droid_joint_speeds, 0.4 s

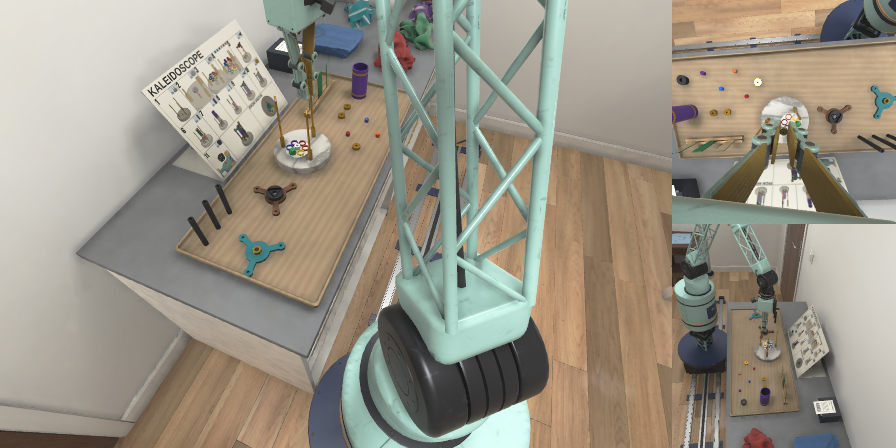R joints 19 26 110 -2 43 144, 685 -231 248, 1 -3 -100, -32 95 -3, 14. Torso joints 80. Base. Camera 37 167 718, 46 -35 -82, -61 -79 0

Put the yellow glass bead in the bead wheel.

[-0.11, 0.02, 0.14, -0.01, -0.17, 0.17, 0.94, 0.000, 0.000, 0.000, 0.000]
